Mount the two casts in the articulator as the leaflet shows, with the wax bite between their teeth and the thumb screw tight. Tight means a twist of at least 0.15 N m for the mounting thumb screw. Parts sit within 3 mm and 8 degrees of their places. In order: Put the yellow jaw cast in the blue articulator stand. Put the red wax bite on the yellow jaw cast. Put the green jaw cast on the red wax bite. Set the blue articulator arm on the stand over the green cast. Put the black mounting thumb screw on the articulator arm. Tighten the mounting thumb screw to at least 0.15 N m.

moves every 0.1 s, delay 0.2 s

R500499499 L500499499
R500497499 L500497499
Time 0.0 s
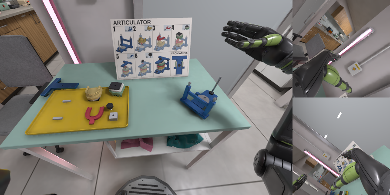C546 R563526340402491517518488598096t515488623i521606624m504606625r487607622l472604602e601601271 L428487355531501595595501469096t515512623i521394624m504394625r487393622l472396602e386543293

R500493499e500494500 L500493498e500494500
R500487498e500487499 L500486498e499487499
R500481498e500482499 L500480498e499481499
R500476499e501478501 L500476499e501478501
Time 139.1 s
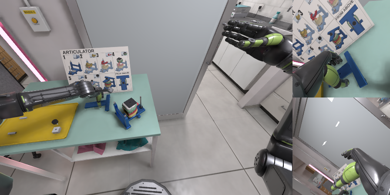C546 R563526339402491517518489598096t515488623i521606624m504606625r487607622l472604602e601601270 L428632371491600500515502401063t515492624i521414625m504414625r487413622l472412609e385559292

L500503499t500489500i500511500m500511500r500512500l500505500
Lt500497500i500504500m500505500r500505500l500505500
Lt500502500i501500500m500501500r500505500l500505500
Lt501491498i500504499m500502499r500504500l500505500
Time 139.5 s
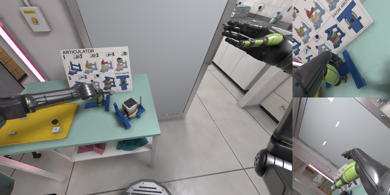C546 R563526339402491517518489598096t515488623i521606624m504606625r487607622l472604602e601601270 L428635371490600500515502401037t515480625i521428625m504427626r487428622l472424609e386561293

Lt502479495i500510498m500505498r500503500
Lt502473493i499514497m500508498r500504499
Lt502476493m500507498r501505499
Lt502476494i499514497m500509498l500503500
Lt502477494i500513497
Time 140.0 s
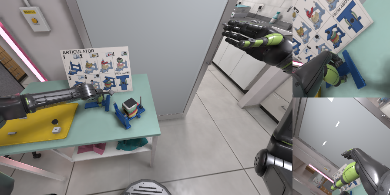C546 R563526339402491517518489598096t515488623i521606624m504606625r487607622l472604602e601601270 L428635371490600500515502401035t515478624i521429625m504428625r487431622l472430609e386561293

Lt501479495m500508498
Lt501481496i500511498m500507498r500503499
Lt501483496i500509498m500506498
Lt500485497r500502500
L499498499t500486497i500508498m501505498r500501500
L499495499t500487497
L500491499i499507499m500505499
L501486500
L500484500t500485497i499508499
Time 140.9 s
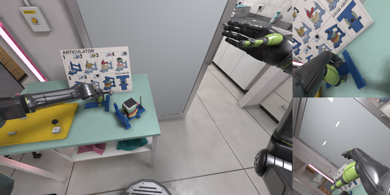C546 R563526339402491517518489598096t515488623i521606624m504606625r487607622l472604602e601601270 L428634371490600500515501401035t515479624i521429625m504429625r488433621l472433609e386561293

L500485499
L501488499
L501492499t500487498i500508498
L500495499
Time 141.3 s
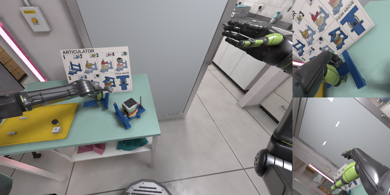C546 R563526339402491517518489598096t515488623i521606624m504606625r487607622l472604602e601601270 L428629371490600500515501401035t515479624i521429626m504428626r488433621l472433609e385559292

Lt500488498i500507498
hold
Lt500489498i500506499
Lm501504498
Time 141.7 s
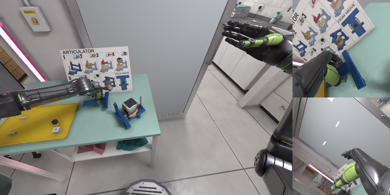C546 R563526339402491517518489598096t515488623i521606624m504606625r487607622l472604602e601601270 L428627371490600500515502401035t515479625i521429625m504429626r488433621l472433609e385558292

hold
hold
hold
L500496499t500487498i500507499m500505499r500501500
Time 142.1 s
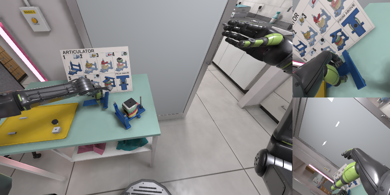C546 R563526339402491517518489598096t515488623i521606624m504606625r487607622l472604602e601601270 L428627371490600500515502401036t515479625i521429625m504429625r488433621l472433609e385558292

L500492499
L500485499
L501477499
L502466499502502500500t500489498e497484498
L503457498503504500500t500490498i500506499m500504499e495482495
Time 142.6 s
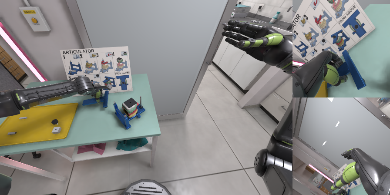C546 R563526339402491517518489598096t515488623i521606624m504606625r487607622l472604602e601601270 L428625371490600500515501401036t515479625i521429626m504428626r488433622l472433609e384557291

L506450495504509501500t500491498i500505499
L509448493506514502500
L512454491509518502500
L515463489511522503500t500490498
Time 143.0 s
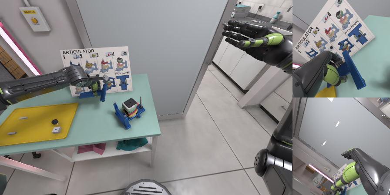C546 R563526339402491517518489598096t515488623i521606624m504606625r487607622l472604602e601601270 L430608371490599505508505400036t515480625i521429626m504428626r488433622l472433609e381551288

L517474488512525505500t501488498i500506499r500501500
L518483488512527506500
L518490487511528507500
L518493487511528508500r500502500e493497486
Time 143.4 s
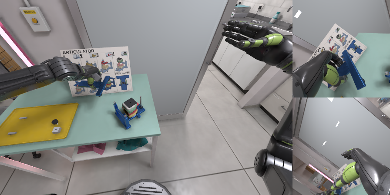C546 R563526339402491517518489598096t515488623i521606624m504606625r487607622l472604602e601601270 L436592367489597523475520405036t515480624i521429626m504429626r488433622l472433609e376548281

L519495487510528509500e495496490
L519495487509528510500
L519496487507529512500
L519497488505529512500
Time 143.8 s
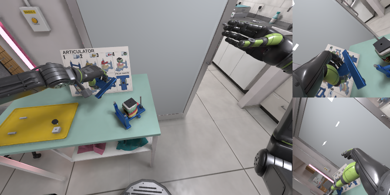C546 R563526339402491517518489598096t515488623i521606624m504606625r487607622l472604602e601601271 L444589363492590543436528428036t515479624i521429626m504429626r488434622l472433609e373548275

L519498488503529512500
L519498489502528513500
L519500489500529513500t499489498
L519501489498529512500t499491498
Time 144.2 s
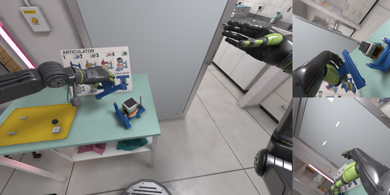C546 R563526339402491517518489598096t515488623i521606624m504606625r487607622l472604602e601601271 L452588358497585552408519465035t516479624i522429626m504429626r488435622l472433609e373546275

L519502490495529511500t500494499
L519504490493529510500t501503501i500499500m500499500r500495500l500496500
L519505490492530509500
L514504492493524507500e520498525
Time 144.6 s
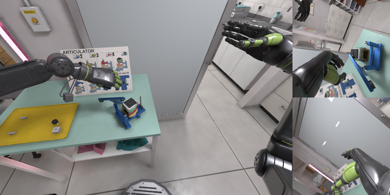C546 R563526339402491517518489598096t515488623i521606624m504606625r487607622l472604602e601601271 L460589354504587549400501507022t514471623i521434625m504432625r488435622l472433609e378544283

L507501496496512503500e511498513
Le503498503
hold
hold
